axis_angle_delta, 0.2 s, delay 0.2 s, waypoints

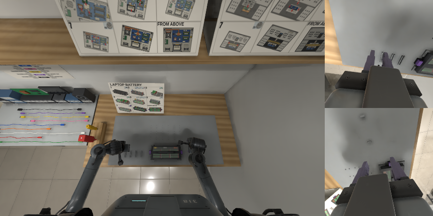R 245 -200 90, 0 0 -100, -100 -1 0, 63. L 227 272 75, 0 0 -100, 1 -100 0, 25. Base. Head 0 69. Camera 216 0 947, 36 0 -93, 0 -100 0

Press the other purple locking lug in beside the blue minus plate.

right position: 0.5 -2.0 -0.1; rotation: -0.96 0.26 0.07 0.4
left position: 0.1 0.1 0.0
base: 0.0 0.0 0.0
head: -0.1 0.0
